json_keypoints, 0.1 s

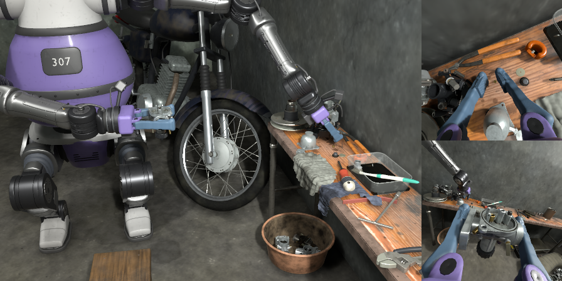R 506 283 209, 10 100 -1, 100 -10 1, 84. L 363 808 43, 9 61 -79, 99 -14 0, 16. Camera 1535 204 615, -89 16 -42, 19 98 -3
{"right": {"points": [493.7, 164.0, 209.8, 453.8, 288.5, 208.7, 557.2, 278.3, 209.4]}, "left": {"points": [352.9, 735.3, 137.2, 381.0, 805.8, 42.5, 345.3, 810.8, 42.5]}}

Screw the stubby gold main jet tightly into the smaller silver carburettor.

{"right": {"points": [493.8, 163.9, 210.4, 458.7, 287.9, 209.3, 552.5, 278.7, 209.9]}, "left": {"points": [353.4, 735.0, 130.7, 381.6, 805.4, 36.0, 345.8, 810.5, 36.0]}}
